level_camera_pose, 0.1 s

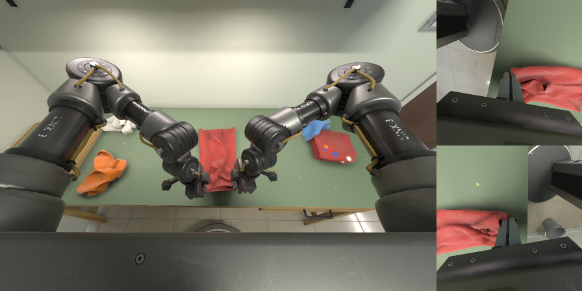R 69 555 204, -20 98 -1, 7 0 -100, 3. L -57 555 190, 21 98 2, -8 0 100, 3. Base. Head 0 54. Camera 1421, 0 81 58, 100 0 0
R517639301480598499507500400003 L486639298521598502492500600003 B500500500 E500500

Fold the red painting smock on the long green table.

R517634303480598498507500400000 L485634300521598502492500600001
